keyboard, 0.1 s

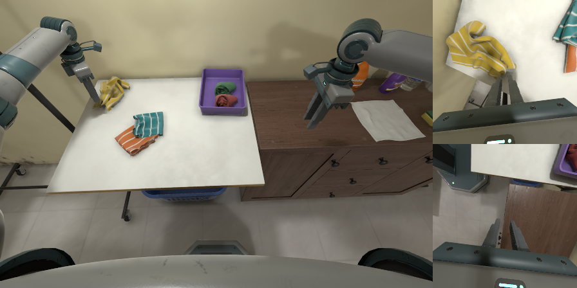R 307 477 410, 0 100 -1, -3 1 100, 29. L -507 551 606, -10 99 -3, 64 4 -76, 19. Base. Head 0 56. Camera 1445, 0 83 56, 100 0 0

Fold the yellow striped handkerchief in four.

L> a2 q4 z5
